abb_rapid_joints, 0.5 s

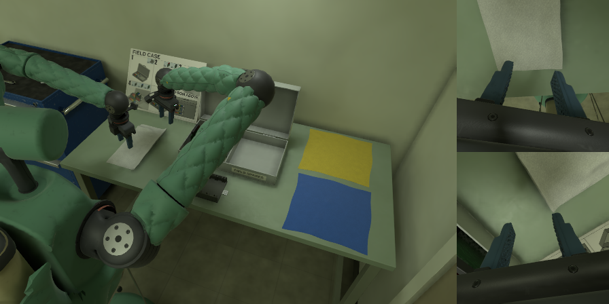R joints 119 23 -120 102 -64 63 87, 748 21 969, 0 11 -99, 36 93 11, 50. L joints 116 41 -108 134 99 -81 69, 540 101 969, 7 8 -99, -35 -93 -10, 51. Torso joints 564. Base. Camera -252 -603 1835, 70 22 -68, 33 -94 3
T_ROB_R: MoveAbsJ [119.5,23.2,-120.0,102.4,-63.6,62.6,87.4], vmax, fine, tool0;
T_ROB_R: g_MoveTo 50.3;
T_ROB_L: MoveAbsJ [115.8,40.6,-108.2,134.0,98.8,-81.0,68.7], vmax, fine, tool0;
T_ROB_L: g_MoveTo 51.0;
Set_torso [563.6];
Set_base [0.0,0.0,0.0];

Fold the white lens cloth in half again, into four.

T_ROB_R: MoveAbsJ [123.8,21.2,-123.0,103.7,-58.8,64.8,105.1], vmax, fine, tool0;
T_ROB_L: MoveAbsJ [114.3,50.0,-105.6,132.6,100.4,-79.7,40.9], vmax, fine, tool0;
Set_torso [562.5];
